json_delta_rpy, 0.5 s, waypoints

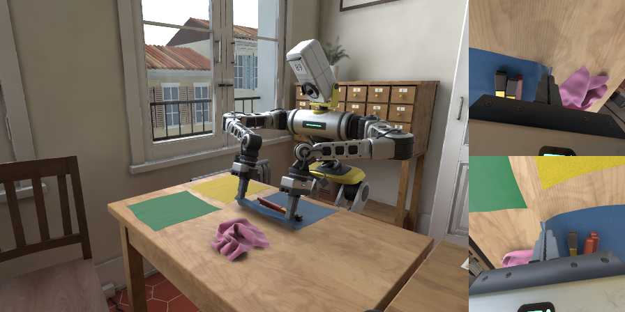R 532 -43 797, 29 -1 -96, -96 2 -29, 2. L 542 187 796, 29 -1 -96, 96 -2 29, 2. Base. Camera 1269 690 1210, -67 -70 -24, -72 69 -1

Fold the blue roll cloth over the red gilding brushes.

{"right": {"position": {"x": -26.7, "y": 0.7, "z": 14.7}, "rotation": {"roll": -0.5, "pitch": -10.7, "yaw": 0.1}, "grip": 0.00}, "left": {"position": {"x": -29.2, "y": 1.9, "z": 15.7}, "rotation": {"roll": 0.1, "pitch": -10.3, "yaw": 0.0}, "grip": 0.00}, "base": {"forward": 0.2, "left": 0.0, "turn_left": 0.0}}
